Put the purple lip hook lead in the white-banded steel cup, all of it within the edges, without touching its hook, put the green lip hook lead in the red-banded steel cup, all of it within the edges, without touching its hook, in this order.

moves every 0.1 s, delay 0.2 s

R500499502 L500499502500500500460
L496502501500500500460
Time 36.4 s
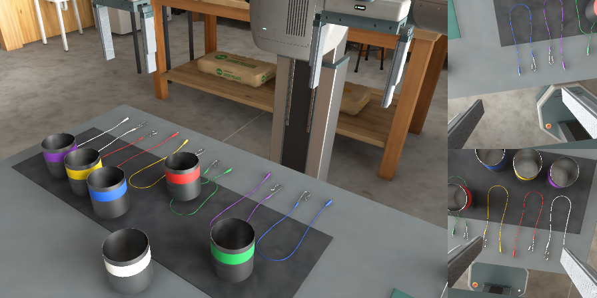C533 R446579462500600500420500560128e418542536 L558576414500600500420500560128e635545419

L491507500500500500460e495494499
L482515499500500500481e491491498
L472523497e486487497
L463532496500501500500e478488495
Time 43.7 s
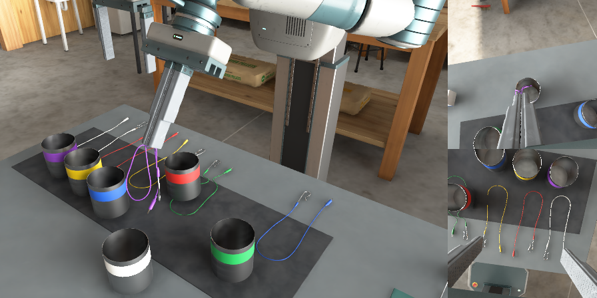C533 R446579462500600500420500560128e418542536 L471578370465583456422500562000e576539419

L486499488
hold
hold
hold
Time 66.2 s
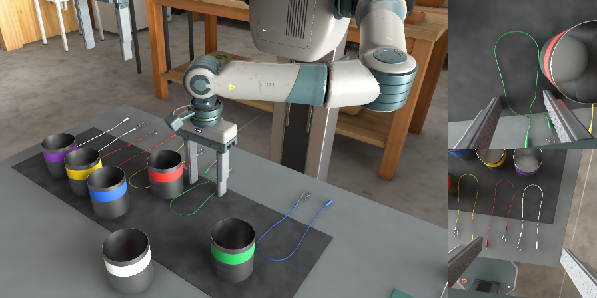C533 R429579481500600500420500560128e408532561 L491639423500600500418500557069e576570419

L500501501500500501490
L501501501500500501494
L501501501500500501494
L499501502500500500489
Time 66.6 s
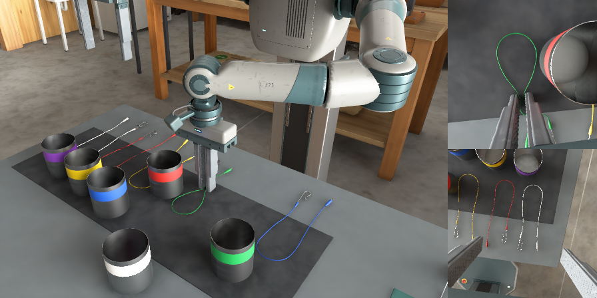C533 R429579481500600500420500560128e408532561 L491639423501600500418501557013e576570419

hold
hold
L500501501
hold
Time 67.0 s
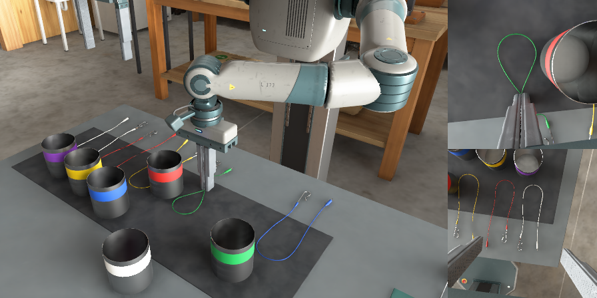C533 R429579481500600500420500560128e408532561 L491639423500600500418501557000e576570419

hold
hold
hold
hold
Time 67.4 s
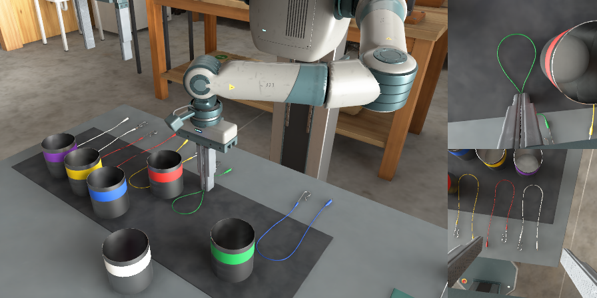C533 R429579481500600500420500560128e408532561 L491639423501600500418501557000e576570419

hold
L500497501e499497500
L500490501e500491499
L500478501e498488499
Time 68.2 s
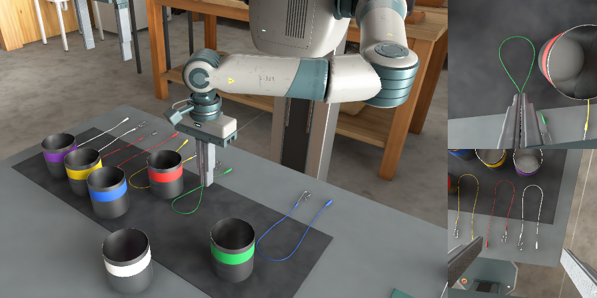C533 R429579481500600500420500560128e408532561 L491634423500600500418500557000e576566419

L501426501
L498424501
L492424500e484457506
L481429500e473456511
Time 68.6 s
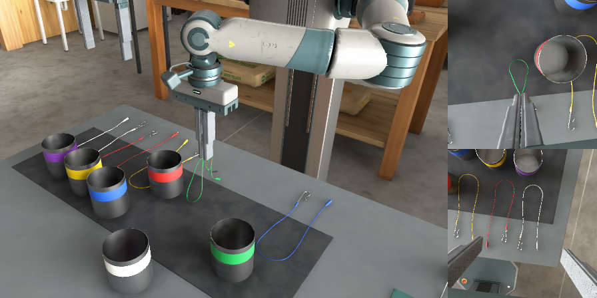C533 R429579481500600500420500560128e408532561 L491617423500600499418500557000e576556418

L466437498e462452518
L455451498e451458524
L450467497e448470527
L455481497e451482526
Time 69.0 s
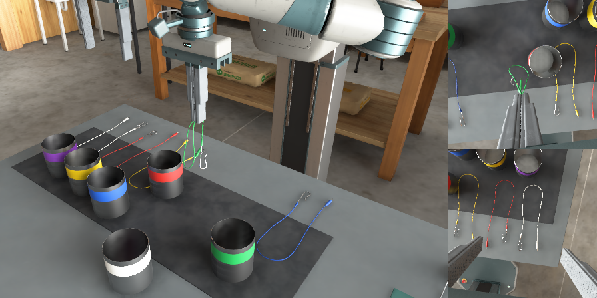C533 R429579481500600500420500560128e408531561 L486592423500600500418500557000e569542421

L465491497
L477496498
L488498499
hold
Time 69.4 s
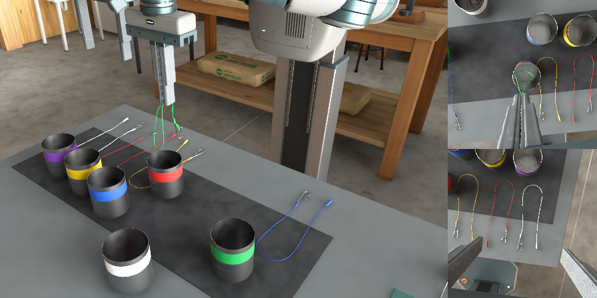C533 R429579481500600500420500560128e408532561 L471584422501600500418501557000e554534429

hold
hold
hold
hold
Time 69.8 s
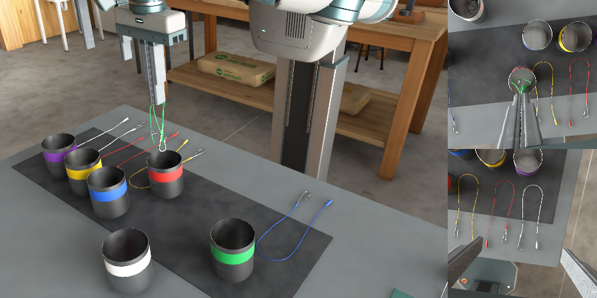C533 R429579481500600500420500560128e408532561 L468584422501600500418501557000e551533431

hold
hold
hold
hold
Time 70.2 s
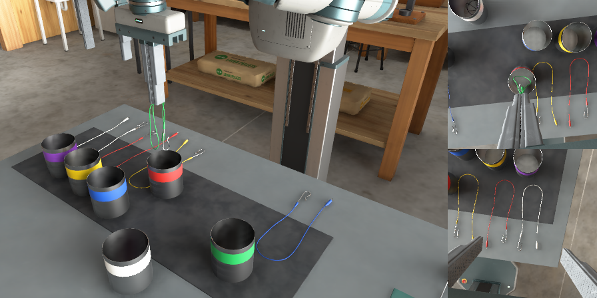C533 R429579481500600500420500560128e408532561 L468584422500600499418501557000e551533431

hold
hold
hold
hold
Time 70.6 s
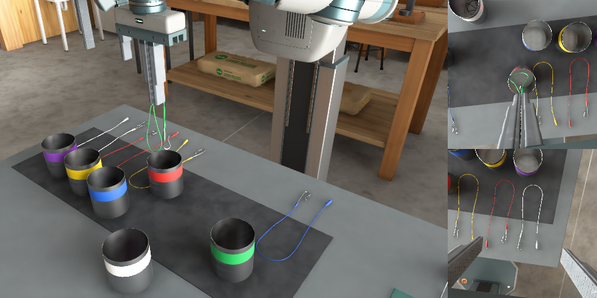C533 R429579481500600500420500560128e408532561 L468584422500600500418501557000e551533431

hold
hold
hold
hold
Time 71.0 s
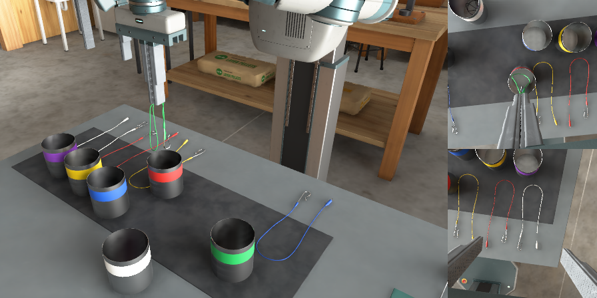C533 R429579481500600500420500560128e408532561 L468584422500600500418501557000e551533431

hold
hold
hold
hold
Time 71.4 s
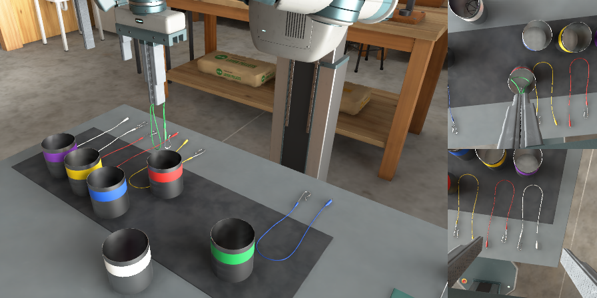C533 R429579481500600500420500560128e408532561 L468584422500600500418501557000e551533431

hold
hold
hold
hold
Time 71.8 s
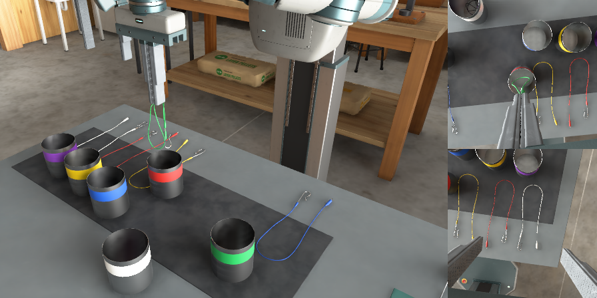C533 R429579481500600500420500560128e408532561 L468584422500600500418501557000e551533431

hold
hold
hold
hold
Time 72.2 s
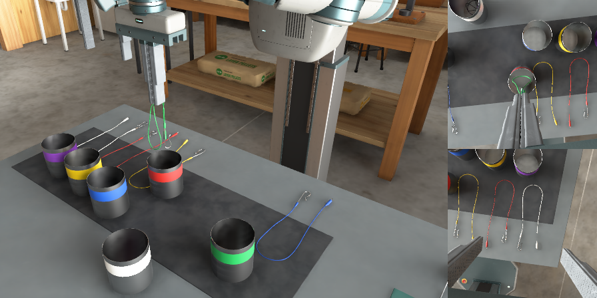C533 R429579481500600500420500560128e408532561 L468584422500600500418501557000e551533431

hold
hold
hold
hold
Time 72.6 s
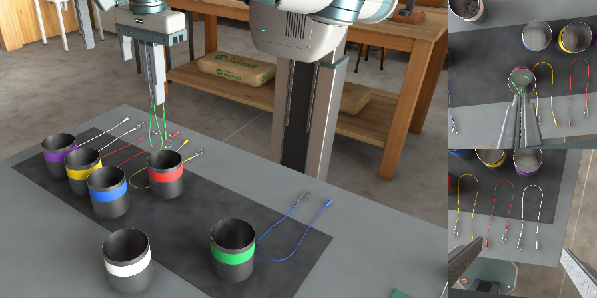C533 R429579481500600500420500560128e408532561 L468584422500600500418501557000e551533431

hold
hold
hold
hold
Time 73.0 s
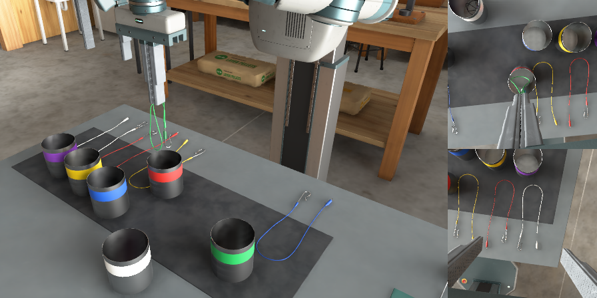C533 R429579481500600500420500560128e408532561 L468584422500600500418501557000e551533431

hold
hold
hold
hold
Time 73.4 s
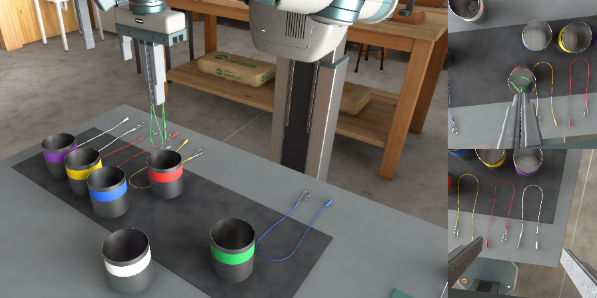C533 R429579481500600500420500560128e408532561 L468584422500600500418501557000e551533431

hold
hold
hold
hold
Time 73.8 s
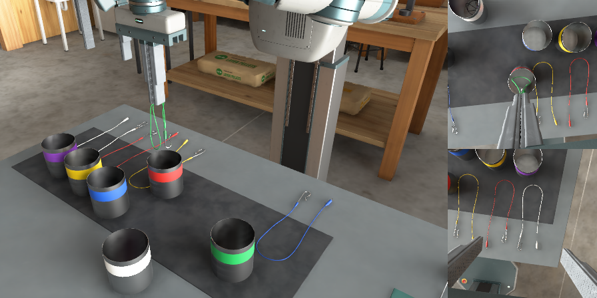C533 R429579481500600500420500560128e408532561 L468584422500600500418501557000e551533431

L502507501
L502515502
L503529504e504517494
L503538505e505522493
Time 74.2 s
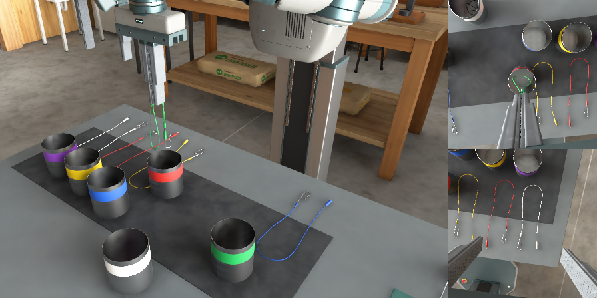C533 R429579481500600500420500560128e408532561 L468584422500600499418501557000e551533431

L505546506e507527492
L506549506e507530493
L506546505e505528495
L504541504e502524497
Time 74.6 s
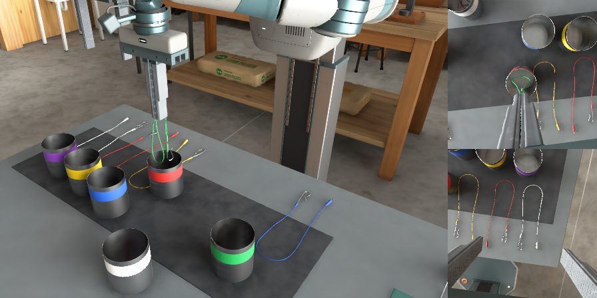C533 R429579481500600500420500560128e408531561 L468593423500600499418501557000e553539428

L501535499
L498530495
L495526490
L493523489
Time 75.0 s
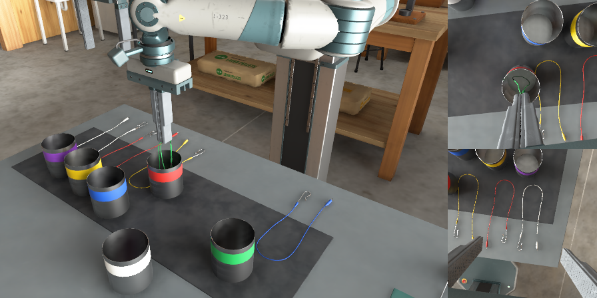C533 R429579481500600500420500560128e408531561 L469607424500600499418501557000e554547427

L494520489
L495516492
L498511495
hold
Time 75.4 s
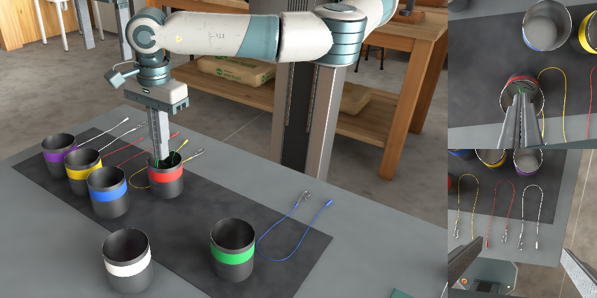C533 R429579481500600500420500560128e408531561 L467617421501600500418501557000e552551428

L501501499
hold
hold
hold
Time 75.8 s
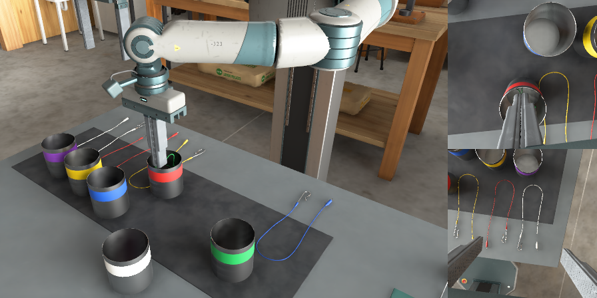C533 R429579481500600500420500560128e408531561 L466620419501600500418501557000e551553428

hold
hold
hold
hold
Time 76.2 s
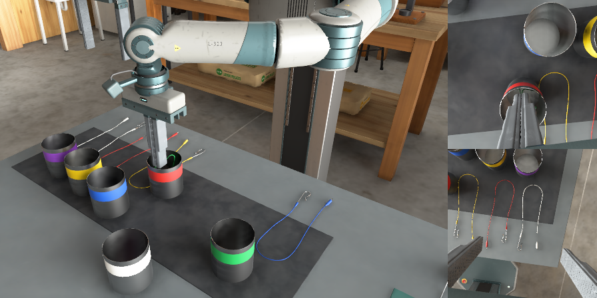C533 R429579481500600500420500560128e408531561 L466620419500600500418501557000e551553428

hold
hold
hold
hold
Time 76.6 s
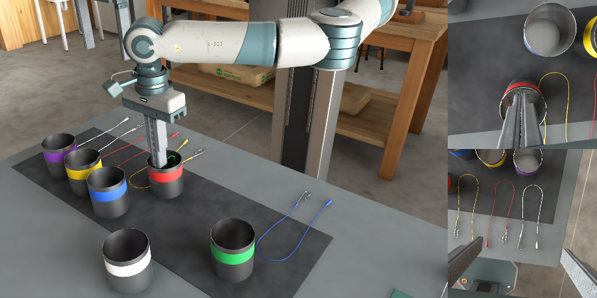C533 R429579481500600500420500560128e408531561 L466620419500600500418501557000e551553428

hold
hold
hold
hold
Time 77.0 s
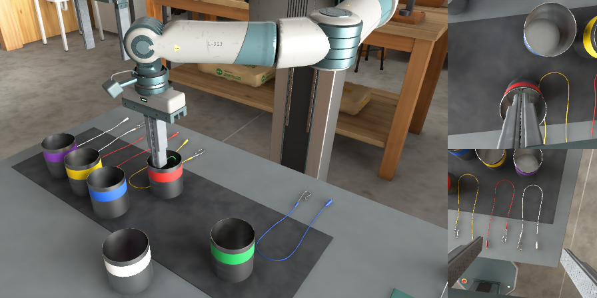C533 R429579481500600500420500560128e408531561 L466620419500600500418501557000e551553428

hold
hold
hold
hold
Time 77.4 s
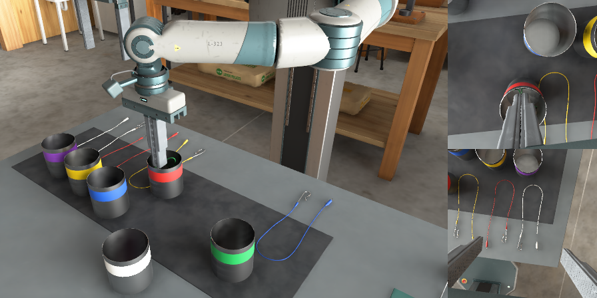C533 R429579481500600500420500560128e408531561 L466620419500600500418501557000e551553428

hold
hold
hold
hold
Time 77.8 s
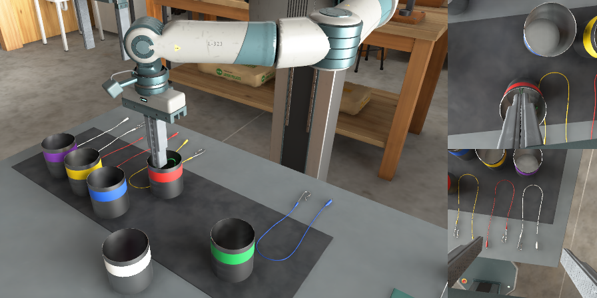C533 R429579481500600500420500560128e408531561 L466620419500600500418501557000e551553428

hold
hold
hold
hold
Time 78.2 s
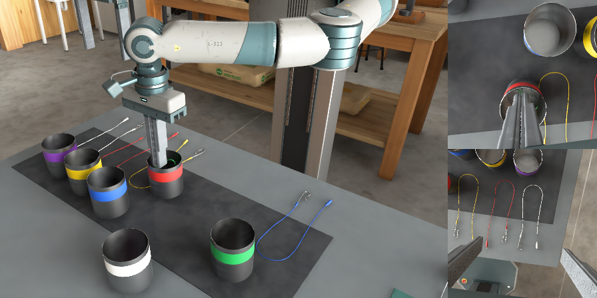C533 R429579481500600500420500560128e408531561 L466620419500600500418501557000e551553428

hold
hold
hold
hold
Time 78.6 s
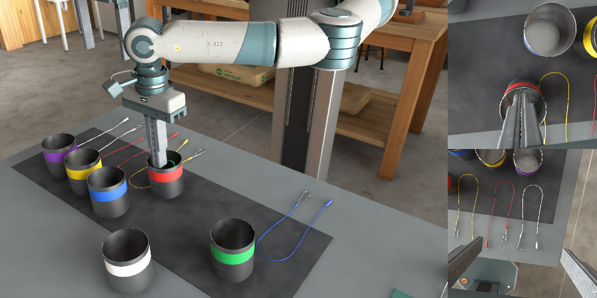C533 R429579481500600500420500560128e408531561 L466620419500600500418501557000e551553428

hold
hold
hold
hold
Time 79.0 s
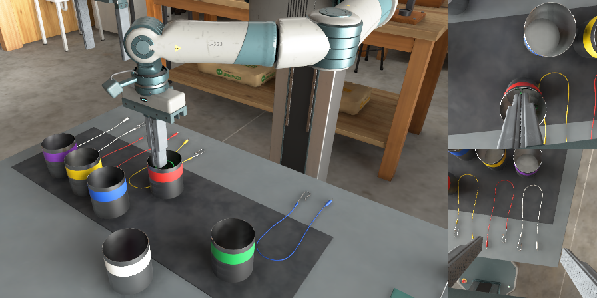C533 R429579481500600500420500560128e408531561 L466620419500600500418501557000e551553428

hold
hold
hold
hold
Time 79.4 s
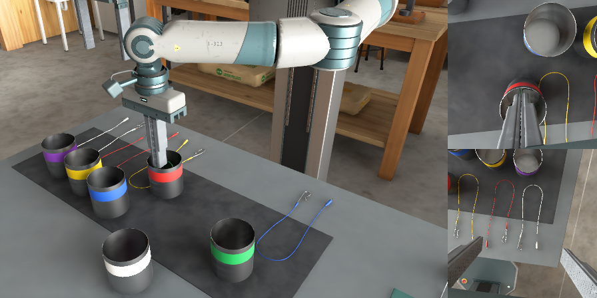C533 R429579481500600500420500560128e408531561 L466620419500600500418501557000e551553428

hold
hold
hold
hold
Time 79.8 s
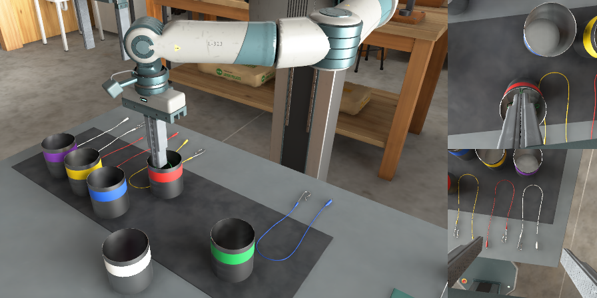C533 R429579481500600500420500560128e408531561 L466620419500600500418501557000e551553428

hold
hold
hold
L501499500500500500514
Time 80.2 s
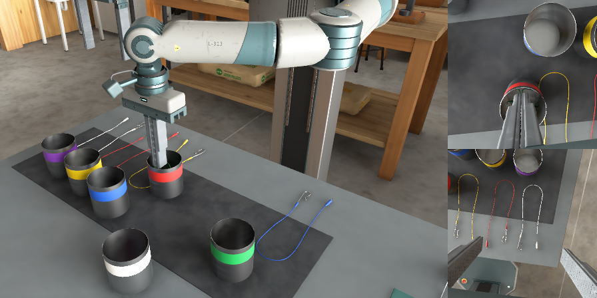C533 R429579481500600500420500560128e408531561 L466620419500600500418501557000e551553428

hold
hold
hold
L502496501
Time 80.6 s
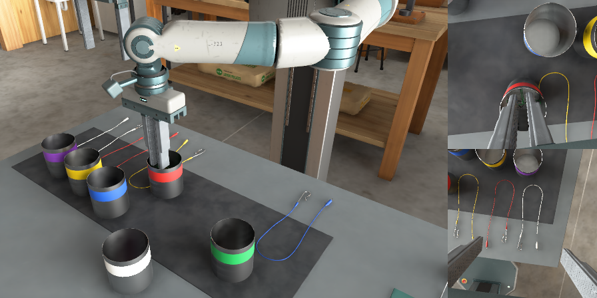C533 R429579481500600500420500560128e408531561 L466620419501600500418501557014e551553428

L502489501
L502479502
L502465503
L504455505e499475502
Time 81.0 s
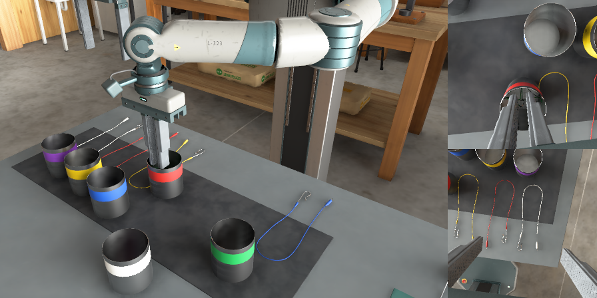C533 R429579481500600500420500560128e408531561 L466619419501600500418501557014e551553428

L506448506e500471502
L506447507e500471503
L506455506e499477503
L505468505e498484503
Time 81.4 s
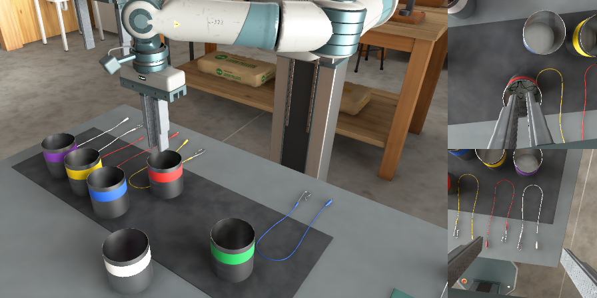C533 R429579481500600500420500560128e408531561 L467607420500600499418501557014e552546428

L504482503
L502491502
hold
hold
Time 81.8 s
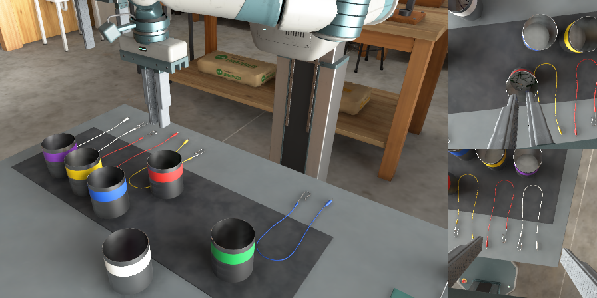C533 R429579481500600500420500560128e408531561 L468596422500600499418501557014e552539429

hold
hold
hold
hold
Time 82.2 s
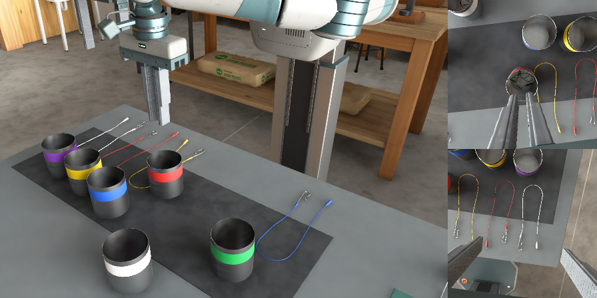C533 R429579481500600500420500560128e408531561 L468595422501600500418501557014e552539429

hold
hold
hold
hold
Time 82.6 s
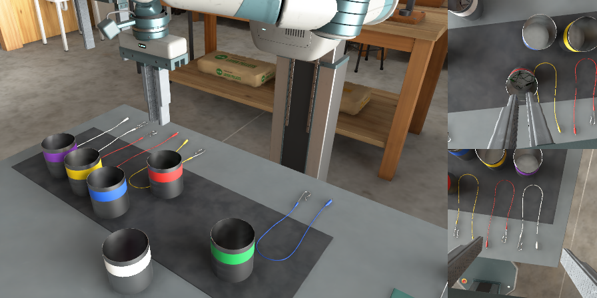C533 R429579481500600500420500560128e408531561 L468595422501600500418501557014e552539429

hold
hold
hold
hold
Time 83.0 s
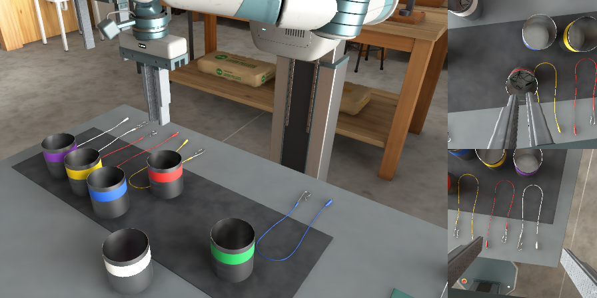C533 R429579481500600500420500560128e408531561 L468595422501600500418501557014e552539429

hold
hold
hold
hold
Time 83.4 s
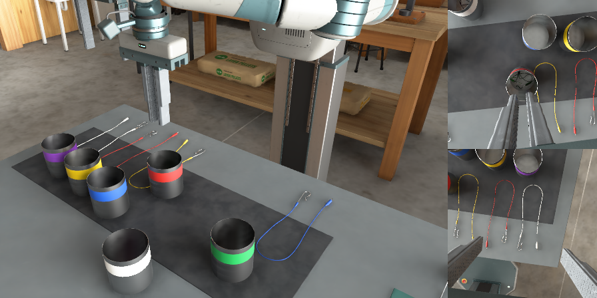C533 R429579481500600500420500560128e408531561 L468595422501600500418501557014e552539429

hold
hold
hold
hold
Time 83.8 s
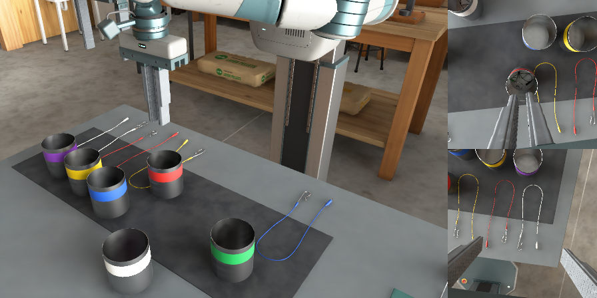C533 R429579481500600500420500560128e408531561 L468595422501600500418501557014e552539429

hold
hold
hold
hold
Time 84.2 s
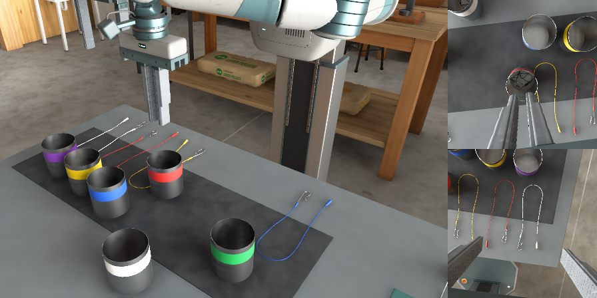C533 R429579481500600500420500560128e408531561 L468595422501600500418501557014e552539429

hold
hold
hold
hold
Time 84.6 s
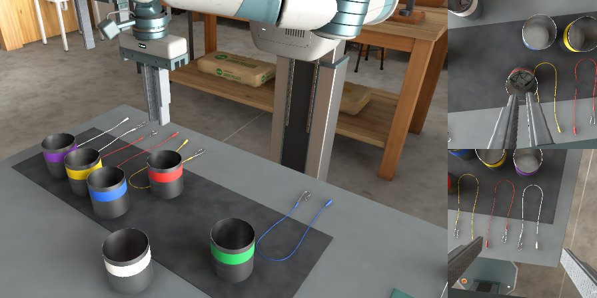C533 R429579481500600500420500560128e408531561 L468595422501600500418501557014e552539429

hold
hold
hold
hold
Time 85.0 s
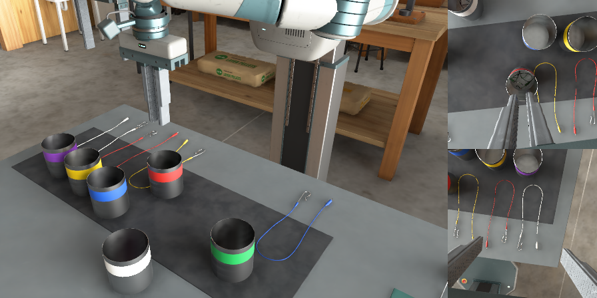C533 R429579481500600500420500560128e408531561 L468595422501600500418501557014e552539429

hold
hold
hold
hold
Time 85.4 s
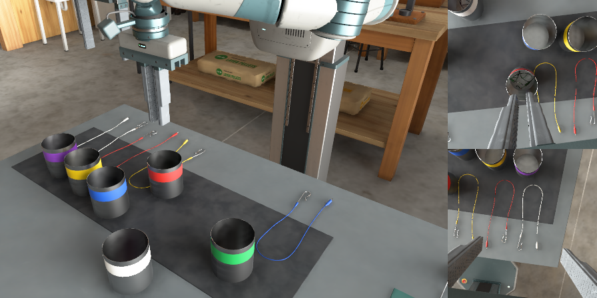C533 R429579481500600500420500560128e408531561 L468595422501600500418501557014e552539429

done
